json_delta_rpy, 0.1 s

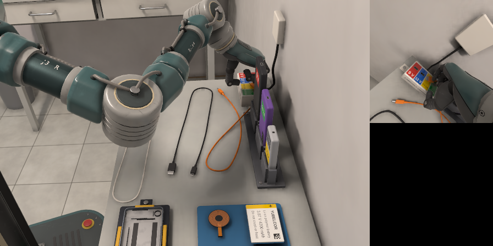R 640 -158 46, -1 -5 -100, 98 -22 0, 18, tips 17 23 107, 17 68 108, 6 44 75, -10 40 66, -21 40 59. Base. Camera 253 -896 597, 22 75 -63, 94 -33 -6

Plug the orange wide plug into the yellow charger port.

{"arm": {"position": {"x": 0.5, "y": 0.5, "z": -2.2}, "grip": 0.15, "thumb": {"thumb_x": -0.1, "thumb_y": 1.1, "thumb_z": -0.5}, "index": {"index_x": 0.2, "index_y": -1.5, "index_z": -0.4}}}
